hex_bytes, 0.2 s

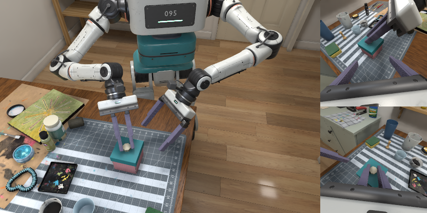R -118 664 449, 19 70 -69, -96 0 -27, 27. L -28 683 510, -61 70 -36, -51 1 86, 120. Base. Camera 767, 0 72 69, 100 1 0

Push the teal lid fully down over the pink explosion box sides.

8147F87EF8058197FE88D8008008008008008000FB800800800
